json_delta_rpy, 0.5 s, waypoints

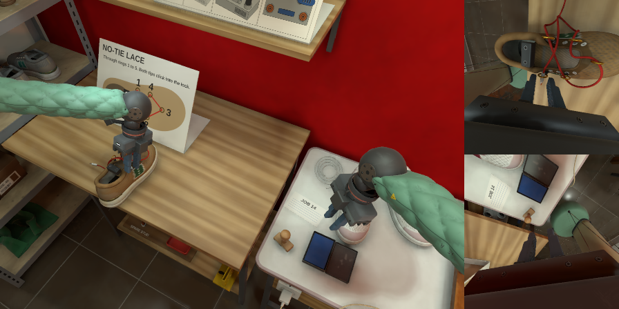R 570 -432 194, -11 24 -96, -90 -44 0, 24. L 656 167 108, -35 14 -93, 86 -35 -37, 23. Base. Camera 151 -287 928, 60 16 -79, 24 -97 -1

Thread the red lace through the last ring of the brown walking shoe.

{"right": {"position": {"x": 0.2, "y": 0.0, "z": 0.9}, "rotation": {"roll": -0.1, "pitch": 0.0, "yaw": -0.1}}, "left": {"position": {"x": 0.8, "y": -0.3, "z": 0.5}, "rotation": {"roll": -0.1, "pitch": -0.1, "yaw": 0.0}, "grip": 0.15}, "base": {"forward": -0.1, "left": 0.0, "turn_left": 0.0}}
